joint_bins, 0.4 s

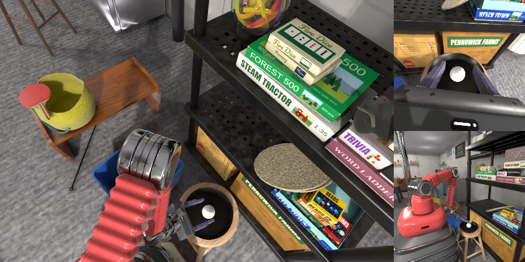R joints -33 70 130 -142 70 16, 473 104 563, 79 -18 -59, -23 -97 -1, 80. Camera 289 22 1567, 34 35 -87, 78 -62 6

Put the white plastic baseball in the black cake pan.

116 96 156 140 123 129 255
